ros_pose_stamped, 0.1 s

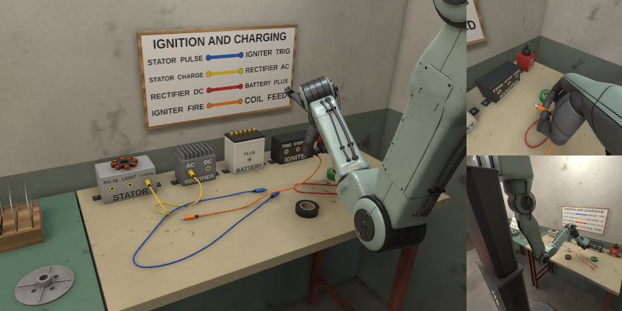R 571 -200 101, 33 9 -94, 3 -100 -8, 0, tips 21 44 127, 25 67 130, 8 54 75, -13 52 68. Base. Camera -187 502 562, 79 -45 -42, -49 -87 1
pose: {position: {x: 0.5705, y: -0.1998, z: 0.1007}, orientation: {x: -0.984, y: -0.008, z: -0.170, w: 0.043}}
gripper: {position: 0.0000}
thumb: {thumb_x: 0.0214, thumb_y: 0.0435, thumb_z: 0.1269}
index: {index_x: 0.0247, index_y: 0.0667, index_z: 0.1300}
middle: {middle_x: 0.0083, middle_y: 0.0538, middle_z: 0.0753}
ring: {ring_x: -0.0133, ring_y: 0.0521, ring_z: 0.0678}
base: {forward: 0.0000, left: 0.0000, turn_left: 0.000}

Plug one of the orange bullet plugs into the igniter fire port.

pose: {position: {x: 0.5915, y: -0.2561, z: 0.0868}, orientation: {x: -0.981, y: 0.034, z: -0.190, w: 0.034}}
thumb: {thumb_x: 0.0274, thumb_y: 0.0655, thumb_z: 0.1150}
index: {index_x: 0.0302, index_y: 0.0447, index_z: 0.1140}
middle: {middle_x: 0.0083, middle_y: 0.0538, middle_z: 0.0752}
base: {forward: 0.0001, left: 0.0000, turn_left: 0.000}
